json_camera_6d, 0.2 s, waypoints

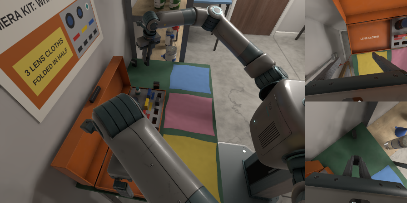R -40 -266 985, -13 46 88, 83 -43 35, 19. L -53 196 469, 2 65 76, 16 -75 64, 128. Base. Camera 1503, -2 -65 -76
{"right": {"position": [-0.040, -0.266, 0.985], "rotation": [-0.542, -0.774, 0.328, 0.831, -0.435, 0.347], "gripper": 0.019}, "left": {"position": [-0.053, 0.196, 0.469], "rotation": [-0.986, -0.112, 0.121, 0.164, -0.754, 0.636], "gripper": 0.128}, "base": [0.000, 0.000, 0.000]}

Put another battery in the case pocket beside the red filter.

{"right": {"position": [-0.025, -0.225, 0.944], "rotation": [-0.429, -0.824, 0.369, 0.898, -0.347, 0.270], "gripper": 0.017}, "left": {"position": [-0.053, 0.197, 0.468], "rotation": [-0.986, -0.112, 0.120, 0.163, -0.754, 0.636], "gripper": 0.128}, "base": [-0.001, 0.000, 0.000]}
